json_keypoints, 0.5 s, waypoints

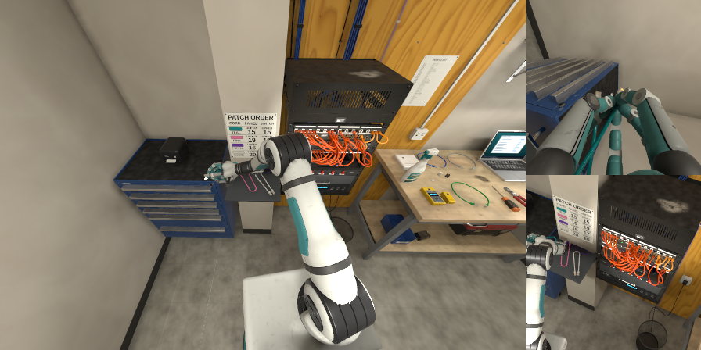R 685 349 1150, 21 93 -31, 82 1 57, 8, tips 0 -8 146, 16 -3 146, 8 12 146, -4 13 143, -10 -3 143. Base. Camera 23 176 1813, 68 -10 -73, -15 -99 0
{"arm": {"points": [660.4, 237.4, 1187.2, 673.9, 348.5, 1141.7, 696.9, 348.7, 1157.5], "thumb": [0.0, -8.1, 146.0], "index": [15.9, -3.3, 145.6], "middle": [8.2, 12.0, 146.1], "ring": [-3.8, 12.6, 143.4], "little": [-9.5, -2.6, 143.2]}, "base": [0.0, 0.0, 0.000]}

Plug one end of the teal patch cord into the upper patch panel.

{"arm": {"points": [648.1, 135.1, 1302.4, 669.7, 239.5, 1246.3, 688.4, 237.2, 1252.9], "thumb": [0.0, 14.3, 129.5], "index": [3.4, -1.0, 138.2], "middle": [-1.7, -3.1, 134.7], "ring": [0.6, -2.4, 134.7], "little": [5.2, 2.1, 132.9]}, "base": [0.4, -0.1, 0.000]}
